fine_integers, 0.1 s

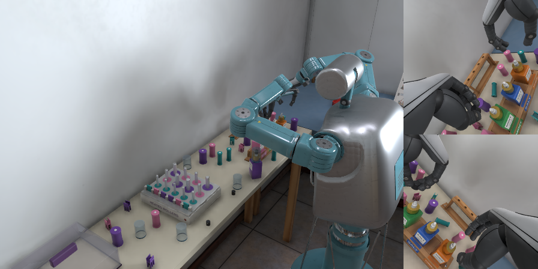R 460 -244 998, 0 0 -100, 100 9 0, 36, tips 15 21 124, 24 73 126, 6 72 125. L 477 -69 991, 0 1 -100, -92 38 0, 6, tips 15 -35 124, 24 -56 125, 6 -56 125. Base. Camera -222 1298 1784, 53 -68 -50, -79 -61 -2
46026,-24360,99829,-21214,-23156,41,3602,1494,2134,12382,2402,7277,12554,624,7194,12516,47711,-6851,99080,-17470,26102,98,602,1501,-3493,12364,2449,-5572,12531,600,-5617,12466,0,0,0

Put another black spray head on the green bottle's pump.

46057,-24330,99785,-21204,-23148,40,3609,1444,2100,12382,2399,7284,12551,621,7167,12512,47424,-8386,96557,-17451,26170,-27,0,1724,-5515,11613,2154,-4486,12126,587,-4671,12010,0,0,1
